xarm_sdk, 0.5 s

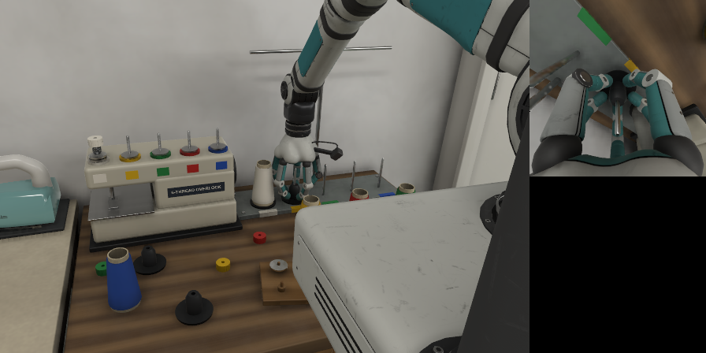R 715 3 36, 0 0 -100, 12 99 0, 35, tips 0 -26 147, 25 -8 146, 15 21 146, -15 20 146, -25 -8 146. Base. Camera -156 340 524, 86 -26 -44, -28 -96 2
arm.set_servo_cartesian([715.1, 3.4, 36.4, 179.9, 0.1, 173.1])
arm.set_gripper_position(189)
arm.move_thumb(0.0, -26.1, 146.5)
arm.move_index(24.9, -8.2, 145.8)
arm.move_middle(14.9, 20.6, 145.9)
arm.move_ring(-15.1, 20.2, 145.9)
arm.move_little(-24.7, -8.0, 146.1)
base.move(0.0, 0.0, 0.0)

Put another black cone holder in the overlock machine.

arm.set_servo_cartesian([713.1, 4.1, 112.6, 180.0, 0.0, 173.6])
arm.set_gripper_position(193)
arm.move_thumb(0.0, -25.6, 146.5)
arm.move_index(24.7, -7.8, 146.7)
arm.move_middle(14.9, 20.6, 146.9)
arm.move_ring(-15.4, 21.2, 146.9)
arm.move_little(-25.4, -8.2, 146.3)
base.move(0.1, 0.0, 0.0)
